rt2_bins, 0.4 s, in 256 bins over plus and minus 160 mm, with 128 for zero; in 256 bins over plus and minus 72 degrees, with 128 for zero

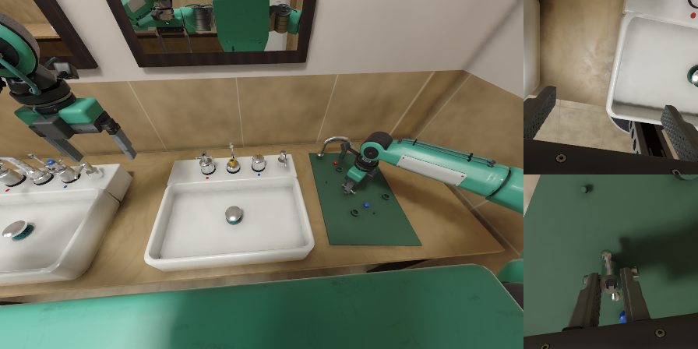R 508 -389 63, 0 -1 -100, 60 -80 1, 21. L 446 332 351, 0 1 -100, 0 -100 -1, 110. Base. Camera 131 -6 629, 63 -5 -77, -8 -100 0

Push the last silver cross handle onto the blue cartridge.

0 128 128 131 128 128 128 255 128 128 128 128 128 128 0 128 128 128
